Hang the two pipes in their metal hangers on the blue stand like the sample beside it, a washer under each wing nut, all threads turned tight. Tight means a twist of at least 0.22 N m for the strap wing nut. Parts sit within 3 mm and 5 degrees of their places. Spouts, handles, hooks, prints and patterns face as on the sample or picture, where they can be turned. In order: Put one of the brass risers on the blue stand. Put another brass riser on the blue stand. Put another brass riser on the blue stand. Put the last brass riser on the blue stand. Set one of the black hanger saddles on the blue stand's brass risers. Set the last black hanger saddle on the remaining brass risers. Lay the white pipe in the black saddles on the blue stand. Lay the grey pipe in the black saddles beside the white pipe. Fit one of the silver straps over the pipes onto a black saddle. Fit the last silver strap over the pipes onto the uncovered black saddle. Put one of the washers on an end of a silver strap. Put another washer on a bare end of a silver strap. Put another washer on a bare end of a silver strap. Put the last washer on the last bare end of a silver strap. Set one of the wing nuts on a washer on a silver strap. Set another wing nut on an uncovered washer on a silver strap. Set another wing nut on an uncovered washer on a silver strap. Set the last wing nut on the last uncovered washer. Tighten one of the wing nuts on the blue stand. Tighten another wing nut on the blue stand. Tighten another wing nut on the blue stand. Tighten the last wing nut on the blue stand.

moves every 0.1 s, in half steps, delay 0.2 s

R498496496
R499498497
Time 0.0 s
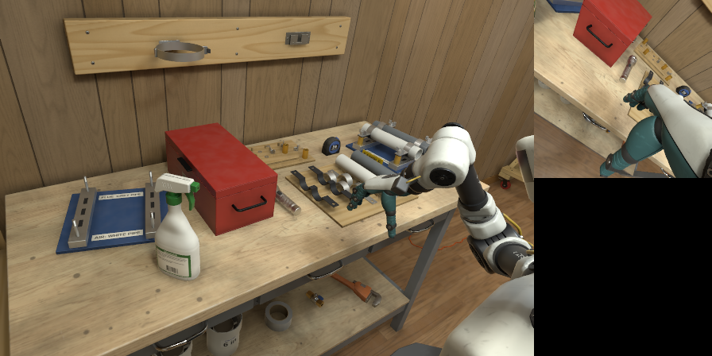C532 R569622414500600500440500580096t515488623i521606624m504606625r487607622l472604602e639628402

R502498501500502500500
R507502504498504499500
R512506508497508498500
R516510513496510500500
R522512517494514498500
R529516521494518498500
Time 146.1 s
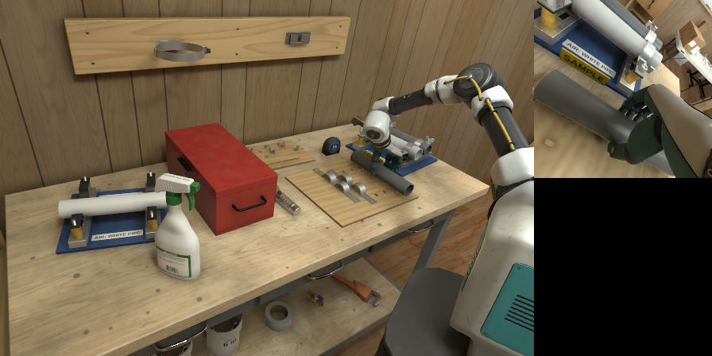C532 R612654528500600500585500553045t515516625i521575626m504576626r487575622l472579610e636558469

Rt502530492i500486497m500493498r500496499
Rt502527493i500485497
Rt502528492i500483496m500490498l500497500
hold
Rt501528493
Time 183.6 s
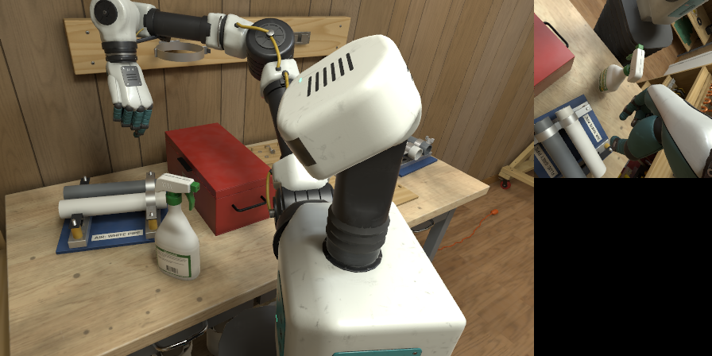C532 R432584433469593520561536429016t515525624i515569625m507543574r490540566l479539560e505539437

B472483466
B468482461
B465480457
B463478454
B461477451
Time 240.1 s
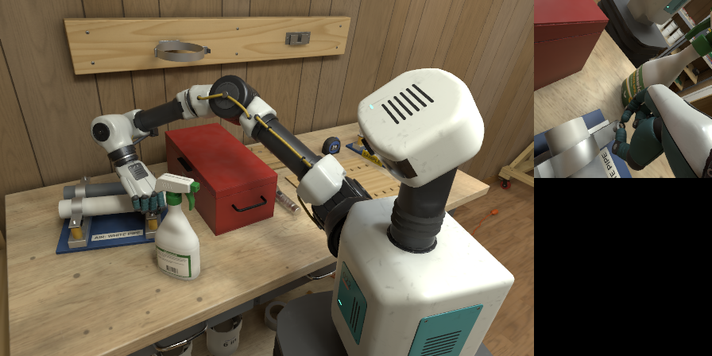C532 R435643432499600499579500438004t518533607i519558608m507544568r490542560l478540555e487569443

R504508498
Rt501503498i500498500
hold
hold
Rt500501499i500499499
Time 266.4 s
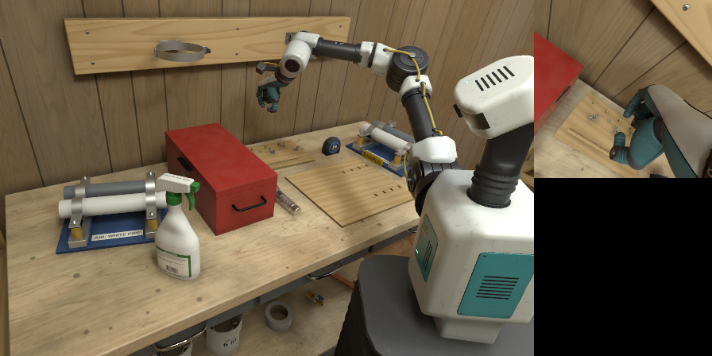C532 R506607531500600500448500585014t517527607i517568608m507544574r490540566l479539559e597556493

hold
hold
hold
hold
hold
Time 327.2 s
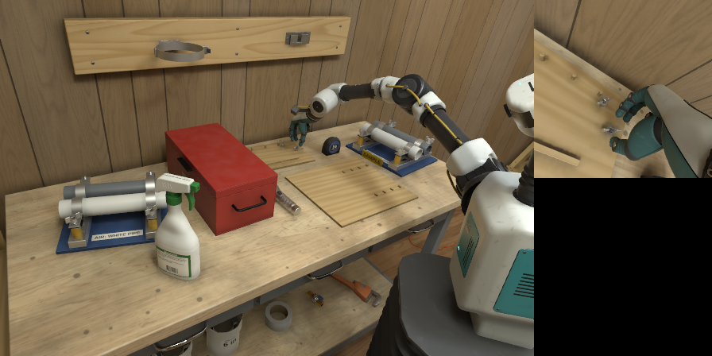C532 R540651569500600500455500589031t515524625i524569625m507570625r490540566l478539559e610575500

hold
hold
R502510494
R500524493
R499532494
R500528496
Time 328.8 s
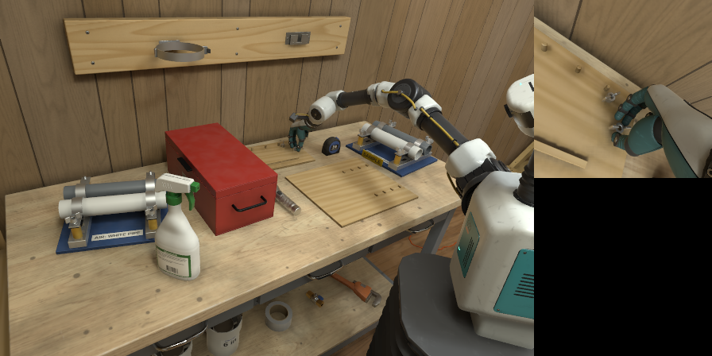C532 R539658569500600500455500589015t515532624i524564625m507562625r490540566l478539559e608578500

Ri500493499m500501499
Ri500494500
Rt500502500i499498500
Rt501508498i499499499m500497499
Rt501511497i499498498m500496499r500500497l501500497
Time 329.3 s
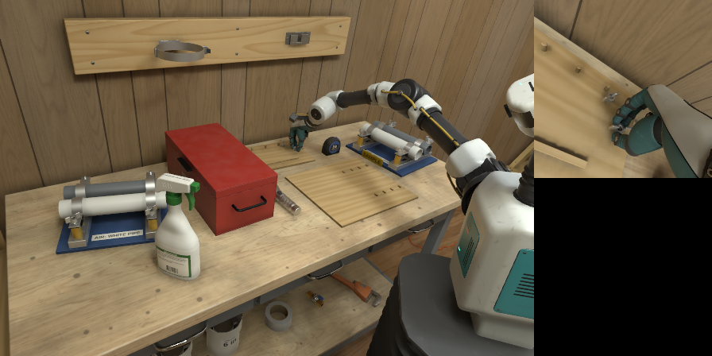C532 R539658569500600500455500589012t514532625i524556626m506561625r490540566l478539559e608578500

Rt501509497
Rt501509497i499495498m499496498r500500497
Rt501510497i499494498m499494498r500500497l500500498
Rt501511497l500500498
Rr500500497l500501498
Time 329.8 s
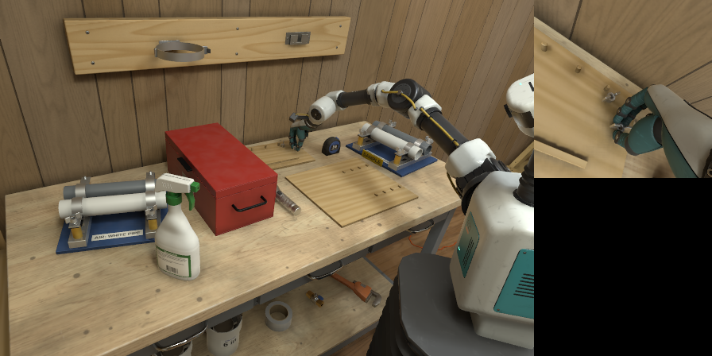C532 R539658569500600500455500589008t515535624i524557625m506560625r490540562l479539556e608578500

R503492495r500500497l501501498
R503474495l500501498
R504450493500502500500
R514418485500506500500r499501498l500501498
R527394472500512500500
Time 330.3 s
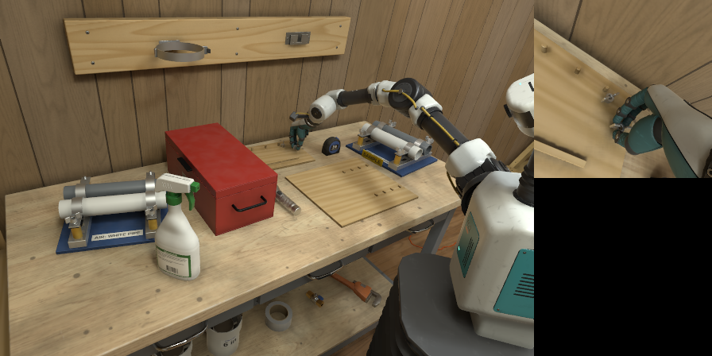C532 R539656569500600500455500589008t515535624i524556625m506560625r491540558l479541553e609578500

R547380457500522500500i498494498m500494497l500501499
R563382443500530500500t501513496i498493498m500493497r500502499
R575392432501536498500t501515495
R584400425499540497500i498492497m500492497
R590410420499542497500
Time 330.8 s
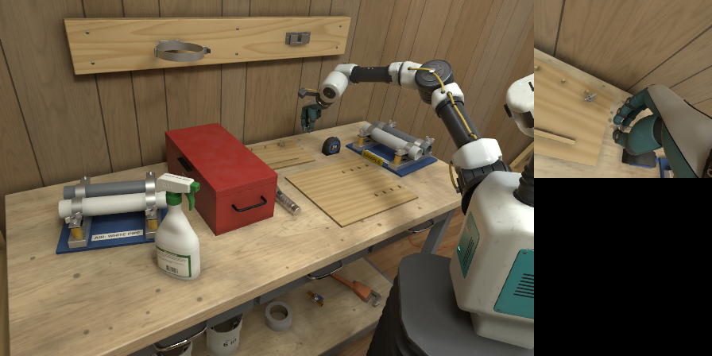C532 R548631561499600500470499595008t515535624i524556625m506560625r490542556l478542551e622564498

R592420416498544499500
R591430418498544499500
R584440425499540497500
R567456441499532497500
R547470457499522497500
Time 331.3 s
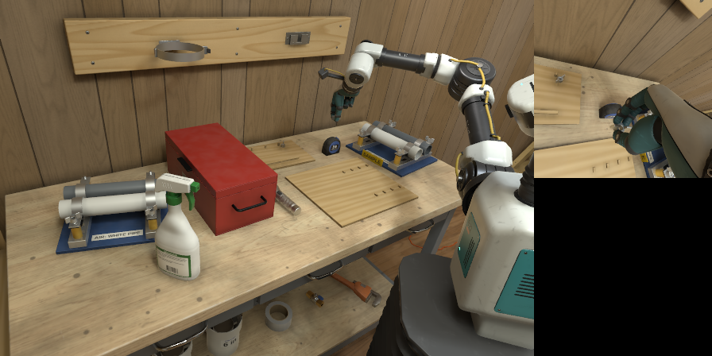C532 R569612542499600501505499600007t514535624i523556625m506560625r490542556l478542551e645560497

R523486475
R509494487
R500498496498502499500t502510497i499495498m500494497
hold
R501496498
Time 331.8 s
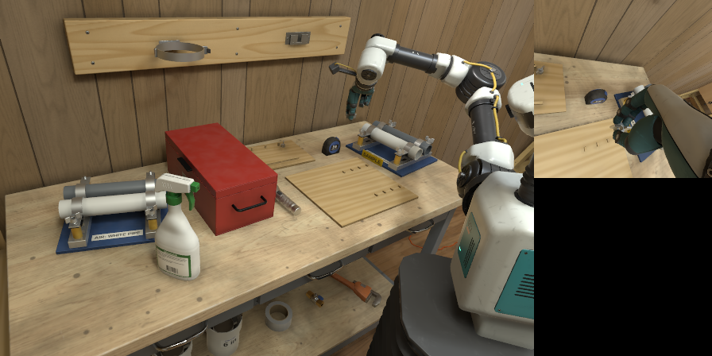C532 R577607535500600501517499599007t514535624i523556625m506560625r490542556l478542551e652563496

B502501502
B507503508
B515507516
B523511525
B530514532
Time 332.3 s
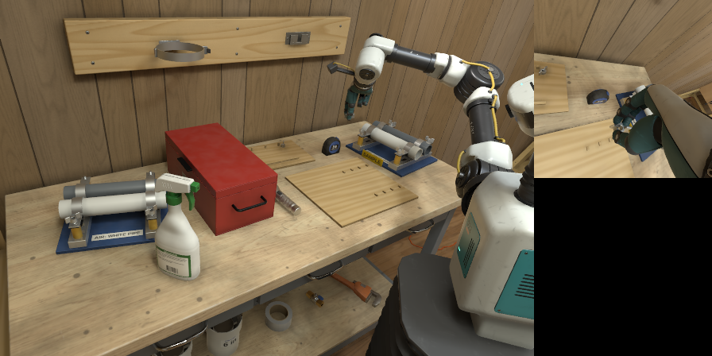C532 R574607534499600500516500599008t515535624i524556625m507559625r490542556l478542551e649562496

B536517539
B541520546
B545523551
B548524554
B550525554
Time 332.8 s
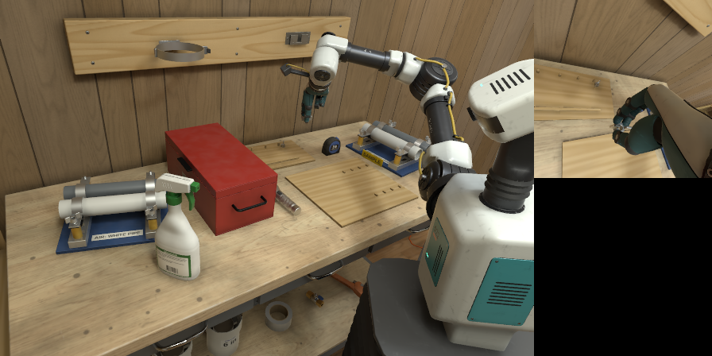C532 R533607520499600500503500600008t515535624i524556625m507559625r490542556l478542551e617562494

B550525555
B549525555
B547524553
B544522548
B539519543
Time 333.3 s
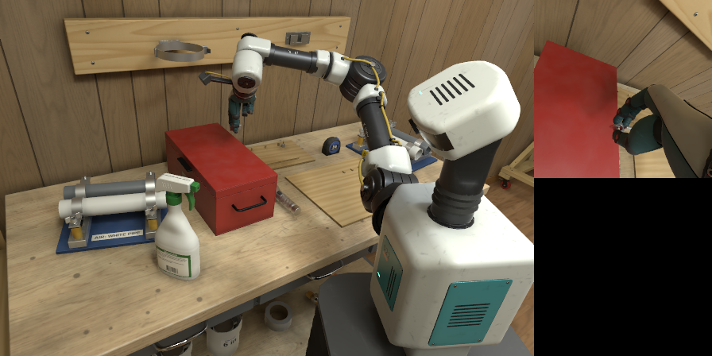C532 R478608491500600500483500599008t515535624i524556625m507559625r490542556l478542551e566562481

B533516537
B526512530
B520509522
B512505513
hold
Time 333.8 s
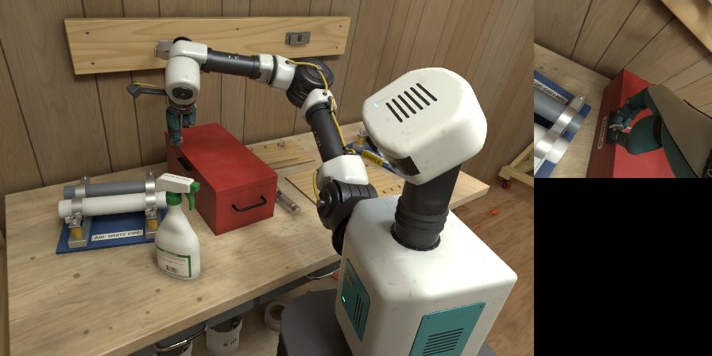C532 R444607464500600500469500595008t515535624i524556625m507559625r490542556l478542551e531563466

hold
hold
hold
Rt500511497i499496499
hold
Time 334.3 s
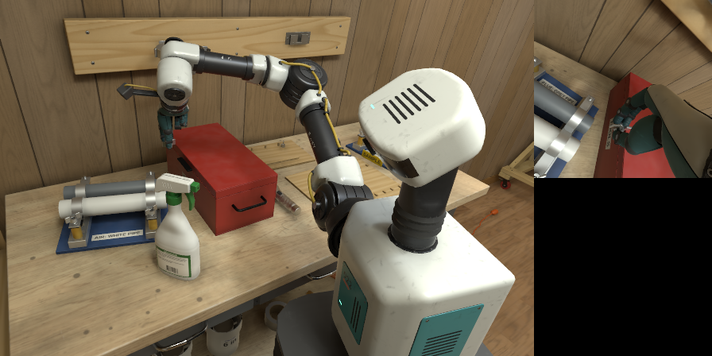C532 R442607462499600500468500595008t515535624i524556625m507559625r490542556l478542551e525563464

hold
hold
hold
R489502510500504500500
R474510521500508500500
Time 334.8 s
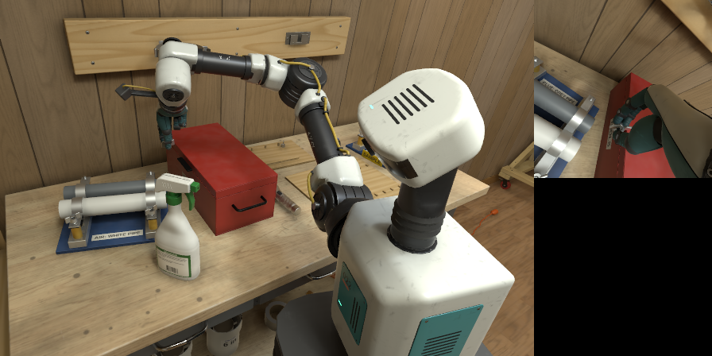C532 R441608461500600500468500595008t514535624i524556625m507560625r490542556l478542551e525562463

R455526540500514500500
R443544551500518500500
R433564559500520500500
R433578559502520501500t501512496i499495498m499493497
R446586551502516501500t501514495i499494497m499492496
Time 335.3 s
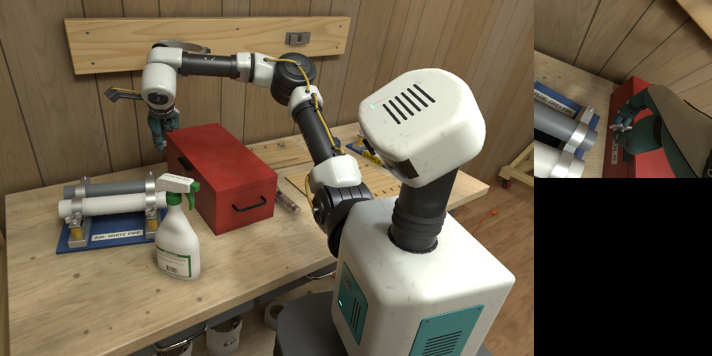C532 R432614470500600500477501597008t514535624i524556625m507560625r490543556l478542551e518559459

R462584537502512501500t502516494i499493497
R480566520
R492546509501504503500t501515495
R499522502i498494498m500491496
Rt501509497i499496499m500494497
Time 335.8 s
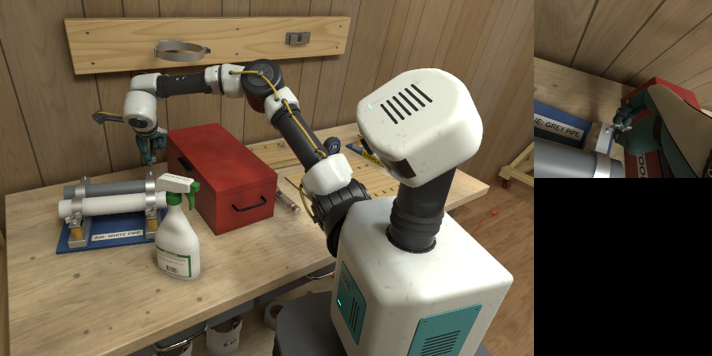C532 R421634480501600500488500599007t514536624i524556625m506559624r490543556l478542551e502562453

hold
R504496498
hold
R504502498
R504510498502500501500
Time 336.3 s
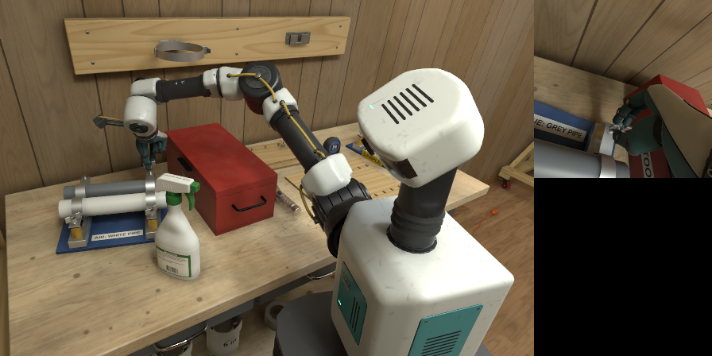C532 R421636480500600500488500599008t514535624i524556625m506559624r490543556l478542551e501564453

R504516498503500502500
R503514499
R503510499
R504510498
R504508498500504500500
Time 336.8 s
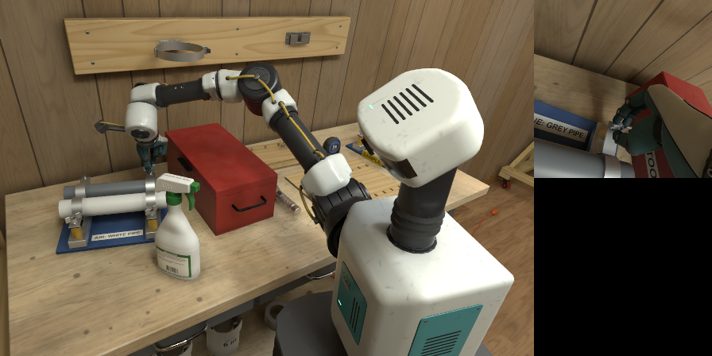C532 R421639480499600502488498599008t514535624i524556625m506559624r490543556l478542551e501564453

R504502498500514500500
R503498499500530500500t501511497
R503498499500544500500t501513496i498495498m499493497
R503498499500556500500t502515495i498494498m499492497
R503498499500566500500t502516495
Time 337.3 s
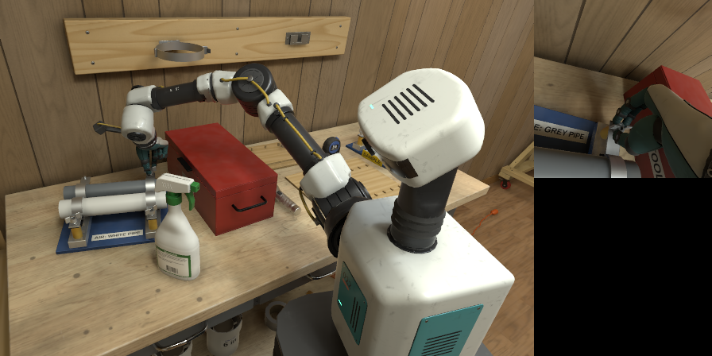C532 R421641480499600502501498600008t514535624i524555625m506560624r490543556l478542551e498565451

R503498499500568500500
R503498499500564500500
R503498499500552500500
R504498498500536500500
R504498498500522500500
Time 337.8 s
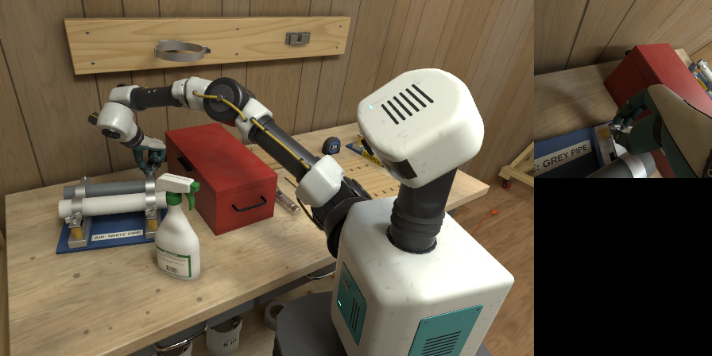C532 R421641480500600502551498586007t513535624i524555625m506559624r490543556l478542551e484569440

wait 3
Rt502508498i499497499m500495498
Rt499500500i500499500m500499500
Rt500498500i500502500m500502500
Rt500496500i500504500m500504500
Rt501490500i501513500m500511500r500499502l500499501
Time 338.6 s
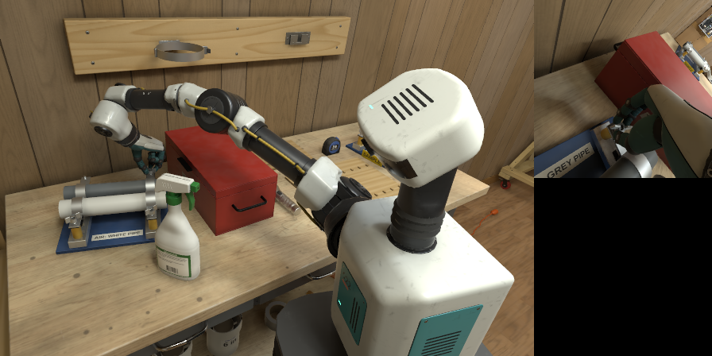C532 R421641480500600502562498579008t513535624i524556625m506560624r490543556l478542551e480574437

Ri501514500m500511501r500497503l500500503
Rt501494500i500509500m500504501r500498506l500499504
Ri499502500r500499504
Rt501500500r500500503l501497504
Rr500500502l501498503
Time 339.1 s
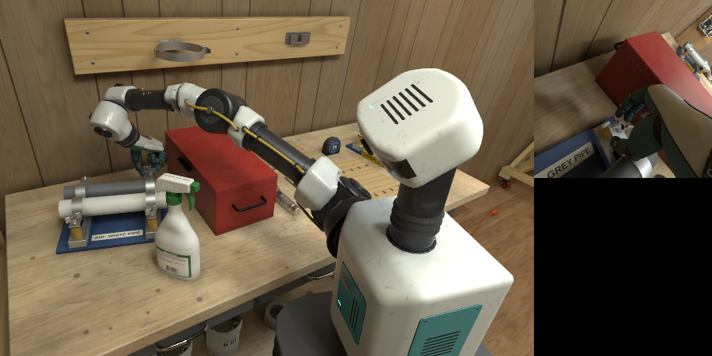C532 R421641480501600502562498579031t514524624i525570625m506571625r490540560l478541554e480574437

R504484498m501500500r500500502l501499503
R504464498r500500502
R509436494501498503500r500500502
R519414486504494505500r500500502l500500501
R532408476508488510500
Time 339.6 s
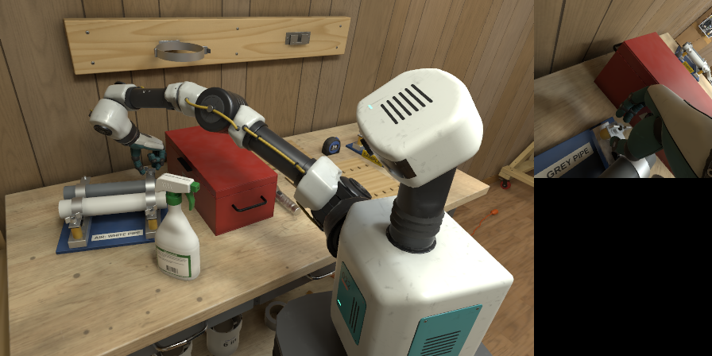C532 R421639480501600502562498579030t515524624i524569625m506569625r490540564l479539559e480573437

R542418468512482515500
R548430462512478518500
R552438460514476519500
R559444452519472519500
R562448447522470521500
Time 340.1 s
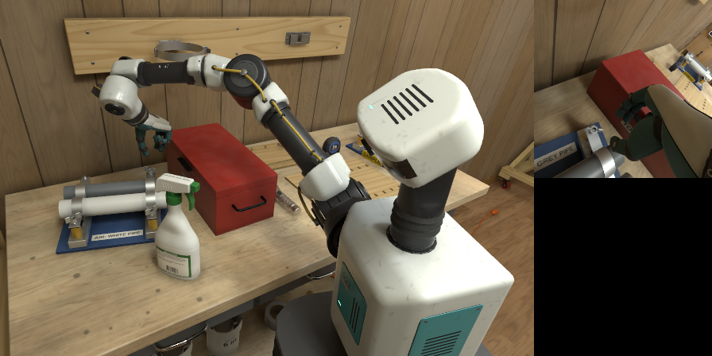C532 R427620475491599508553498585030t515524624i524569625m507569625r490540566l479539560e496556443

R559456450520472520500
R549464458518478516500
R533478471512486510500
hold
R503496495
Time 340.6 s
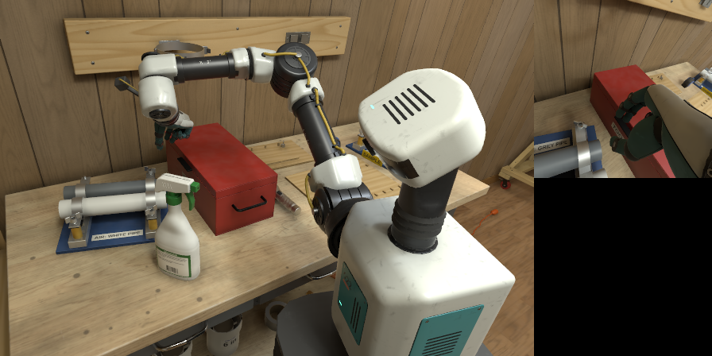C532 R440609465471594520533491594030t515524624i524569625m507569625r490540566l479539560e519553455

hold
hold
hold
hold
hold
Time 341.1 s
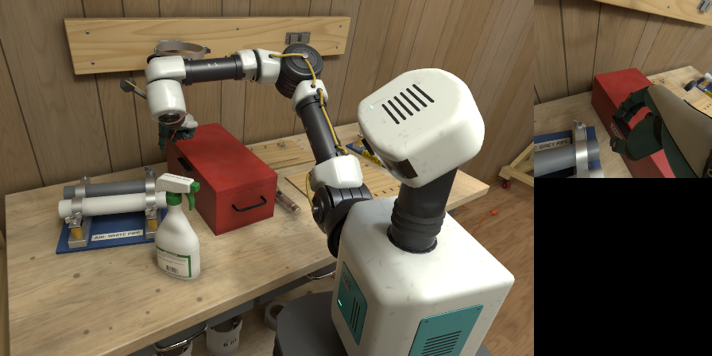C532 R441608463469593521531489594030t515524624i524569625m507569625r490540566l479539560e521554456

R503498499
hold
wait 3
B497499500
B492497499
R503496499 B487495498
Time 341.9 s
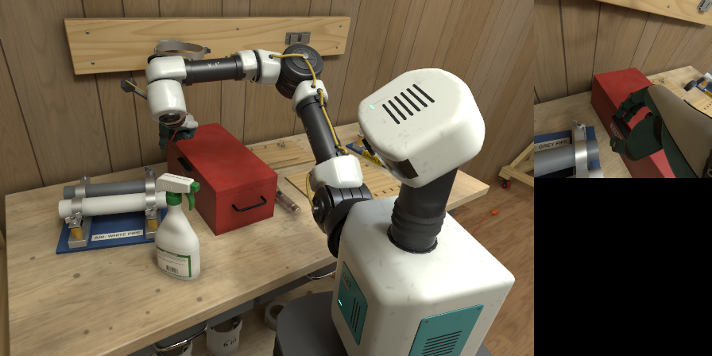C532 R441608463469593521531489594030t515524624i524569625m507569625r490540566l479539560e521554457

B482493498
B477491497
B472489497
B468488496
B463487496
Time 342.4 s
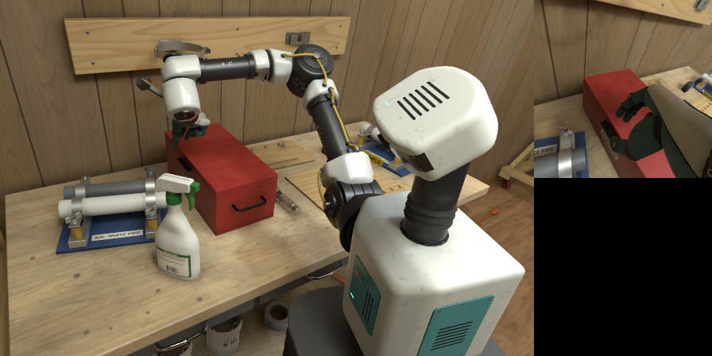C532 R450608470469593521532489594030t515524624i524569625m507569625r490540566l479539560e528554462

B459485495
B456483495
B453482494
B450482494
B448481493
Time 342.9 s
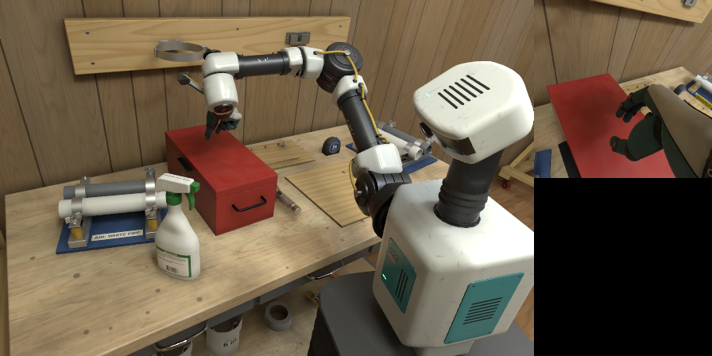C532 R470608484469593522533489594030t515524624i524569625m507569625r490540566l479539560e548554474

B445480493
B444479493
B443478493
B443478493
B444479493
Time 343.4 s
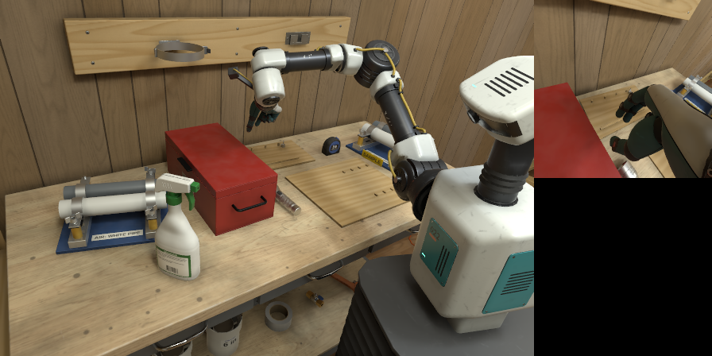C532 R499608503470593523536489593030t515524624i524569625m507569625r490540566l479539560e575554491

B443479493
B445480493
B446480494
B448480494
B450481494
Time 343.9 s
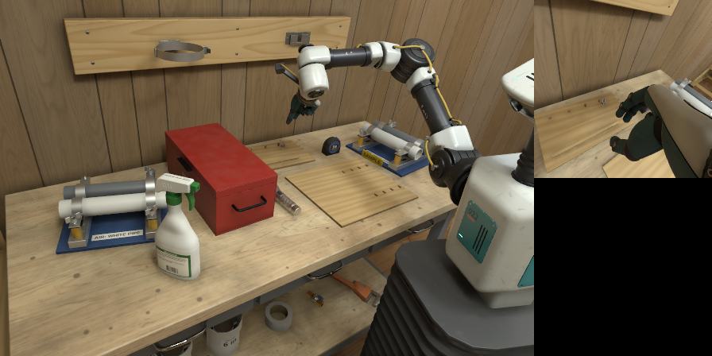C532 R529608523470593523538489592030t515524624i524569625m507569625r490540566l479539560e605554508

B453482494
B456484495
B460485495
B463486495
B468488496
